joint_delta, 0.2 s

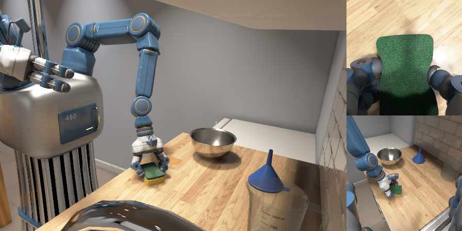R joints 33 22 -7 118 68 66 -57, 441 -257 1281, 52 79 -32, 83 -56 -3, 115, tips 0 -72 116, 15 70 117, -15 70 117. L joints 0 77 7 94 41 -18 11, 531 -10 940, 38 -25 -89, -54 -84 0, 47, tips 0 35 116, 15 -34 118, -15 -34 118. Torso joints 422. Camera 939 -617 1366, -46 84 -30, 87 49 4

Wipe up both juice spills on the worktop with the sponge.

L571473513534455485512485t500497499i500502500m500503500
